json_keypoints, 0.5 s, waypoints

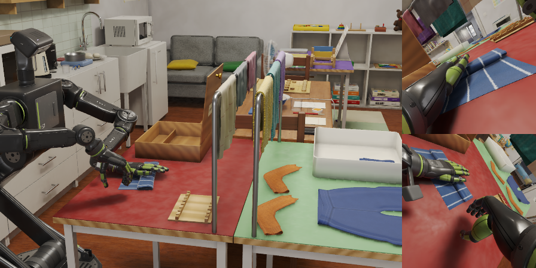R 471 -226 834, 0 0 -100, 76 65 0, 50, tips 15 14 125, 21 79 126, 4 80 125, -12 80 122, -27 82 109. L 520 -46 741, 55 -6 -83, -83 -19 -53, 30, tips 55 -104 74, 27 -143 97, 4 -154 102, -18 -145 97, -40 -123 85. Base. Camera 1137 -1747 1527, -22 93 -30, 97 22 -1
{"right": {"points": [471.0, -225.7, 954.2, 443.8, -248.3, 834.3, 497.5, -202.9, 834.2], "thumb": [15.3, 14.1, 124.6], "index": [21.0, 79.3, 125.5], "middle": [4.0, 79.6, 125.3], "ring": [-12.4, 80.1, 121.5], "little": [-27.0, 82.2, 109.3]}, "left": {"points": [454.7, -38.5, 841.5, 499.8, -51.1, 728.3, 541.0, -41.5, 754.5], "thumb": [55.4, -103.6, 74.5], "index": [26.9, -143.4, 97.2], "middle": [4.3, -153.5, 101.7], "ring": [-17.8, -145.1, 97.2], "little": [-39.5, -122.5, 85.1]}, "base": [0.0, 0.0, 0.000]}

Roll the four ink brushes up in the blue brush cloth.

{"right": {"points": [470.9, -225.7, 954.2, 443.7, -248.3, 834.3, 497.4, -202.9, 834.2], "thumb": [15.3, 13.7, 124.6], "index": [21.0, 79.4, 125.5], "middle": [4.0, 80.0, 125.3], "ring": [-12.5, 80.4, 121.5], "little": [-27.1, 82.9, 109.4]}, "left": {"points": [449.6, -38.1, 845.5, 491.7, -41.2, 730.5, 533.5, -33.1, 756.4], "thumb": [55.6, -103.5, 74.5], "index": [27.0, -143.4, 97.1], "middle": [4.5, -153.0, 101.5], "ring": [-17.9, -144.4, 97.9]}}
